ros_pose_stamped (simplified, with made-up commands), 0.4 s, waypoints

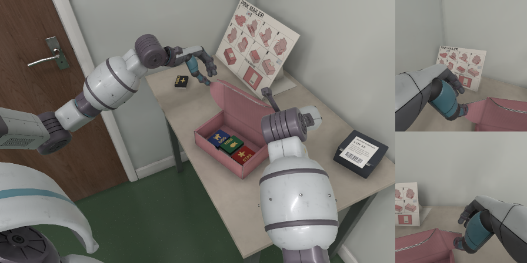R 767 -170 205, 30 51 -81, 86 -50 0, 38, tips 21 27 153, 30 86 154, 6 86 154. L 790 182 209, 28 -48 -83, -93 -36 -11, 31, tips 21 -32 153, 30 -83 154, 6 -84 154. Base. Camera 150 -449 864, 45 52 -72, 70 -72 -7
right_pose: {position: {x: 0.7667, y: -0.1705, z: 0.2051}, orientation: {x: -0.824, y: -0.474, z: -0.269, w: 0.154}}
right_gripper: {position: 0.0384}
right_thumb: {thumb_x: 0.0213, thumb_y: 0.0273, thumb_z: 0.1531}
right_index: {index_x: 0.0301, index_y: 0.0861, index_z: 0.1544}
right_middle: {middle_x: 0.0057, middle_y: 0.0863, middle_z: 0.1542}
left_pose: {position: {x: 0.7903, y: 0.1820, z: 0.2090}, orientation: {x: 0.779, y: -0.555, z: 0.266, w: 0.117}}
left_gripper: {position: 0.0315}
left_thumb: {thumb_x: 0.0214, thumb_y: -0.0316, thumb_z: 0.1531}
left_index: {index_x: 0.0297, index_y: -0.0827, index_z: 0.1544}
left_middle: {middle_x: 0.0060, middle_y: -0.0843, middle_z: 0.1542}
base: {forward: 0.0000, left: 0.0000, turn_left: 0.000}

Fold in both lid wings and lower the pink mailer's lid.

right_pose: {position: {x: 0.7729, y: -0.1954, z: 0.2148}, orientation: {x: -0.787, y: -0.547, z: -0.283, w: 0.036}}
right_gripper: {position: 0.0656}
right_thumb: {thumb_x: 0.0211, thumb_y: 0.0119, thumb_z: 0.1531}
right_index: {index_x: 0.0302, index_y: 0.1010, index_z: 0.1543}
right_middle: {middle_x: 0.0056, middle_y: 0.1015, middle_z: 0.1543}
left_pose: {position: {x: 0.8072, y: 0.2001, z: 0.2142}, orientation: {x: 0.733, y: -0.618, z: 0.283, w: -0.006}}
left_gripper: {position: 0.0646}
left_thumb: {thumb_x: 0.0214, thumb_y: -0.0134, thumb_z: 0.1533}
left_index: {index_x: 0.0297, index_y: -0.1009, index_z: 0.1547}
left_middle: {middle_x: 0.0060, middle_y: -0.1031, middle_z: 0.1545}
base: {forward: 0.0000, left: -0.0001, turn_left: 0.000}
